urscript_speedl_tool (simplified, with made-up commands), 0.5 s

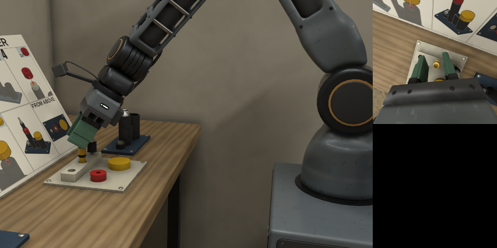R -211 241 793, -54 83 -16, -29 0 96, 34. Camera 318, 1 25 97, 100 -3 0

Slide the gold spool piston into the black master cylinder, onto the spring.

speedl(in_tool([-0.016, -0.002, 0.023, 0.00, 0.00, 0.00]), a=5)
rq_move(255)
